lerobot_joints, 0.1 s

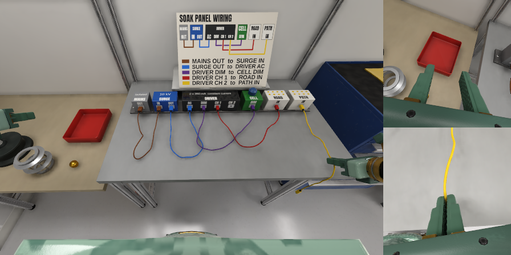R joints 65 99 -102 112 -127 19 22, 365 -504 56, 57 8 -81, 13 -99 0, 3. L joints 51 109 -64 130 51 -41 -102, 415 489 235, 75 14 -65, 18 -98 0, 40. Torso joints 390. Base. Head 0 52. Camera 124 0 560, 62 0 -79, 0 -100 0
{"right_j1.pos": 65.4, "right_j2.pos": 99.0, "right_j3.pos": -102.2, "right_j4.pos": 111.5, "right_j5.pos": -126.9, "right_j6.pos": 18.5, "right_j7.pos": 21.8, "right_grip.pos": 3, "left_j1.pos": 51.0, "left_j2.pos": 109.1, "left_j3.pos": -64.3, "left_j4.pos": 130.4, "left_j5.pos": 51.5, "left_j6.pos": -41.5, "left_j7.pos": -101.8, "left_grip.pos": 36, "t1.pos": 389.8, "forward.pos": 0.0, "left.pos": 0.0, "turn_left.pos": 0.0, "pan.pos": 0.0, "tilt.pos": 52.0}

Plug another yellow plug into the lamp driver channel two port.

{"right_j1.pos": 62.4, "right_j2.pos": 103.5, "right_j3.pos": -93.2, "right_j4.pos": 114.2, "right_j5.pos": -108.8, "right_j6.pos": 19.7, "right_j7.pos": 2.6, "right_grip.pos": 0, "left_j1.pos": 51.0, "left_j2.pos": 109.1, "left_j3.pos": -64.3, "left_j4.pos": 130.4, "left_j5.pos": 51.5, "left_j6.pos": -41.5, "left_j7.pos": -101.9, "left_grip.pos": 36, "t1.pos": 389.8, "forward.pos": 0.2, "left.pos": -0.1, "turn_left.pos": 0.0, "pan.pos": 0.0, "tilt.pos": 52.0}
